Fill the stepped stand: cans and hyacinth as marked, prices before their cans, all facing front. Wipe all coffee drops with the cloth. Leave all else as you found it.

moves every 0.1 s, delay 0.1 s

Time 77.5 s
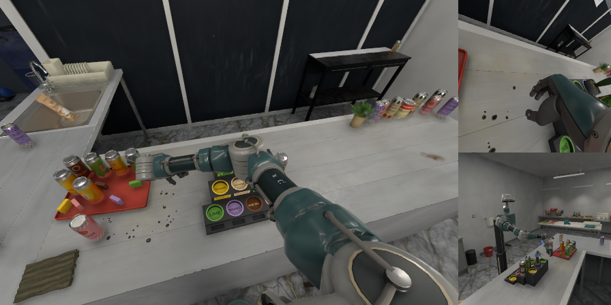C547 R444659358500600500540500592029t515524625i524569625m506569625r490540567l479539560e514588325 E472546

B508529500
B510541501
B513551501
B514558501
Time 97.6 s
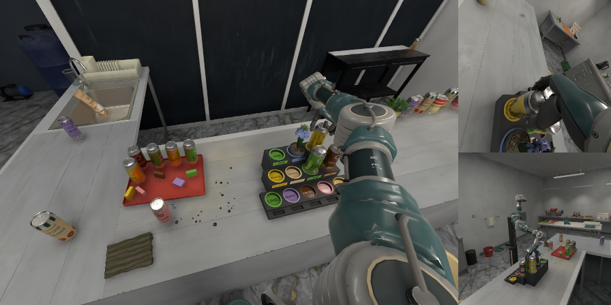C547 R601623402499600498597501475065t515506625i523587625m507587626r490540563l478539557e575562325 E472546

R496463495498487500500r500501503l501500502
R492464493498483500500t501504500i500498500m500498500r500501501
R487468492498481500500t500501500i500499500m500499500r500501501
R479475490498480500500t500503500i500498500m500498500
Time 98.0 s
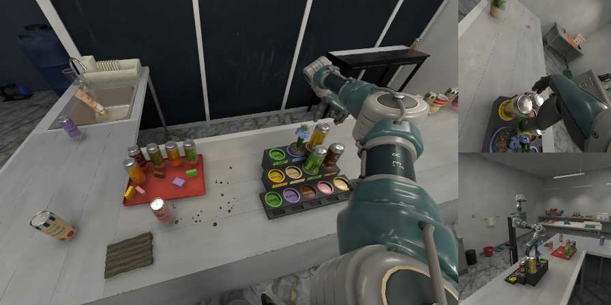C547 R600610401500600496600500490065t515507625i523587625m507587625r490540565l479539559e582555321 E472546

R473482488498481500500t500499500i501500500m499500500
R469491486498481500500
R467497485498481500500t500499500
R467501485498480500500
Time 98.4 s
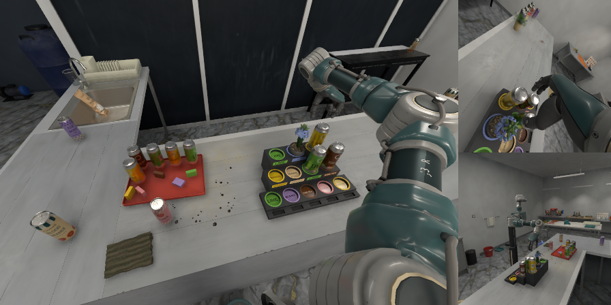C547 R590603397502600493598499518063t515508625i524586625m506586625r490540566l479539559e590553315 E472546

R467503485498480500500i499500500
R468504485498481500500m501500500
R467504485498481499500e505499495
R467504485498481499500
